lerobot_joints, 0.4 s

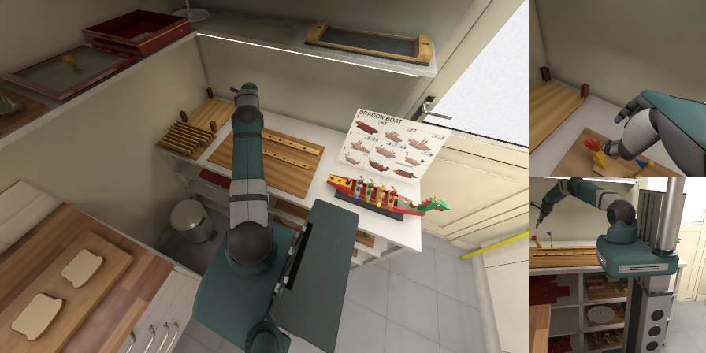R joints 62 69 43 24 38, 471 -711 1013, 42 -1 -91, -2 -100 0, 23, tips 15 20 124, 15 74 126, 6 43 74. Torso joints 730. Base. Head -65 55. Camera -31 107 1670, 24 -52 -82, -91 -42 0
{"j1.pos": 62.2, "j2.pos": 69.4, "j3.pos": 43.1, "j4.pos": 24.0, "j5.pos": 37.6, "grip.pos": 24, "thumb_x.pos": 14.6, "thumb_y.pos": 20.3, "thumb_z.pos": 124.1, "index_x.pos": 15.4, "index_y.pos": 74.2, "index_z.pos": 125.7, "middle_x.pos": 5.9, "middle_y.pos": 43.0, "middle_z.pos": 73.9, "t1.pos": 729.6, "forward.pos": 0.0, "left.pos": 0.0, "turn_left.pos": 0.0, "pan.pos": -65.0, "tilt.pos": 55.1}

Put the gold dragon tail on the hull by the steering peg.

{"j1.pos": 62.2, "j2.pos": 70.6, "j3.pos": 42.8, "j4.pos": 23.2, "j5.pos": 37.7, "grip.pos": 18, "thumb_x.pos": 15.7, "thumb_y.pos": 24.3, "thumb_z.pos": 124.1, "index_x.pos": 15.4, "index_y.pos": 68.2, "index_z.pos": 124.7, "middle_x.pos": 5.8, "middle_y.pos": 43.4, "middle_z.pos": 73.4, "t1.pos": 729.6, "forward.pos": 0.0, "left.pos": 0.0, "turn_left.pos": 0.0, "pan.pos": -65.0, "tilt.pos": 55.1}
